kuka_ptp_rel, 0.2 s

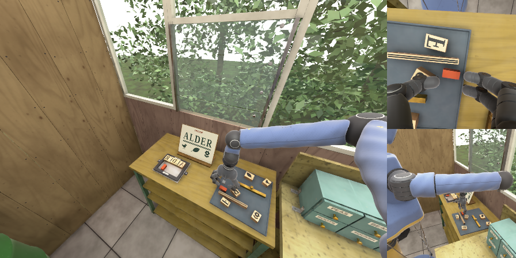R joints 88 35 -110 117 -71 -11 104, 612 -128 905, 0 1 -100, 38 92 1, 46, tips 0 -35 159, 15 33 160, -15 33 160. Torso joints 826. Camera 145 5 1658, 81 10 -58, 12 -99 0

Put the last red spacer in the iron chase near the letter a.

PTP_REL {A1 -0.30, A2 -0.31, A3 0.08, A4 -0.30, A5 -0.46, A6 -0.04, A7 4.62}
GRIP(46.1)
